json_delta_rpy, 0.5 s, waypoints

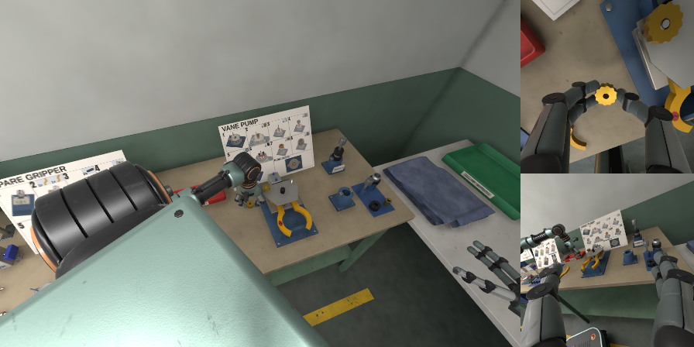R 600 -176 1147, 16 97 -16, 92 -21 -33, 126, tips 0 -75 146, 12 74 147, -12 74 147. L 397 410 956, 4 2 -100, 56 -83 1, 21, tips 0 20 145, 12 -19 147, -12 -19 146. Base. Head 46 51. Camera 107 56 1701, 44 45 -77, 72 -70 0

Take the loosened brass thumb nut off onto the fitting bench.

{"right": {"position": {"x": -0.5, "y": -0.6, "z": 0.0}, "rotation": {"roll": 0.0, "pitch": -0.1, "yaw": 0.0}}, "left": {"position": {"x": -8.9, "y": 1.2, "z": -72.3}, "rotation": {"roll": -1.2, "pitch": 2.5, "yaw": -2.5}, "grip": 0.05, "thumb": {"thumb_x": 0.0, "thumb_y": -13.1, "thumb_z": -5.0}, "index": {"index_x": 0.0, "index_y": 10.2, "index_z": -3.2}, "middle": {"middle_x": 0.0, "middle_y": 11.1, "middle_z": -4.0}}, "base": {"forward": 0.1, "left": 0.0, "turn_left": 0.0}}
